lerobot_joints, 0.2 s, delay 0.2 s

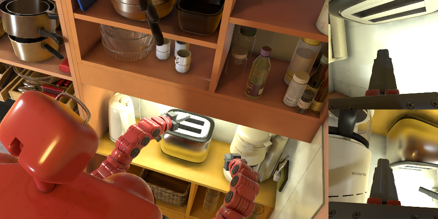R joints 35 13 30 23 95 -29 -28, 583 -484 219, 78 16 -61, -18 98 4, 0. L joints -30 17 -6 20 -4 -20 -2, 725 -291 278, 74 -59 -34, 61 79 -4, 0. Torso joints 742. Camera -273 -311 1305, 70 9 -71, 16 -99 4
{"right_j1.pos": 35.3, "right_j2.pos": 13.2, "right_j3.pos": 29.6, "right_j4.pos": 23.3, "right_j5.pos": 94.8, "right_j6.pos": -29.3, "right_j7.pos": -28.5, "right_grip.pos": 0, "left_j1.pos": -29.6, "left_j2.pos": 17.3, "left_j3.pos": -6.1, "left_j4.pos": 19.8, "left_j5.pos": -3.8, "left_j6.pos": -20.4, "left_j7.pos": -2.4, "left_grip.pos": 0, "t1.pos": 742.0}

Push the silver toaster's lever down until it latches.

{"right_j1.pos": 25.8, "right_j2.pos": 11.6, "right_j3.pos": 29.6, "right_j4.pos": 26.5, "right_j5.pos": 85.1, "right_j6.pos": -25.8, "right_j7.pos": -11.1, "right_grip.pos": 0, "left_j1.pos": -26.9, "left_j2.pos": 16.0, "left_j3.pos": -2.5, "left_j4.pos": 21.2, "left_j5.pos": -1.5, "left_j6.pos": -23.0, "left_j7.pos": -1.0, "left_grip.pos": 0, "t1.pos": 742.1}
